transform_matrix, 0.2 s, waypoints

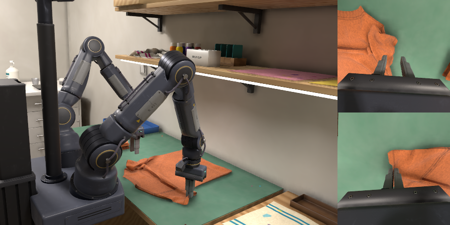R 408 -242 27, 0 0 -100, -46 89 0, 2. L 394 158 76, 0 -4 -100, 0 100 -4, 34. Base. Camera -308 -1040 615, 58 78 -24, 80 -59 4
right matrix: -0.889 -0.458 0.003 0.408 -0.458 0.889 -0.002 -0.242 -0.001 -0.003 -1.000 0.027; gripper: 0.002
left matrix: -1.000 0.005 -0.001 0.394 0.005 0.999 -0.042 0.158 0.001 -0.043 -0.999 0.076; gripper: 0.034
base: 0.000 0.000 0.000

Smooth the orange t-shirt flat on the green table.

right matrix: -0.895 -0.446 0.003 0.408 -0.446 0.895 -0.001 -0.242 -0.002 -0.002 -1.000 0.027; gripper: 0.000
left matrix: -1.000 0.005 -0.007 0.398 0.006 0.998 -0.070 0.155 0.007 -0.070 -0.998 0.051
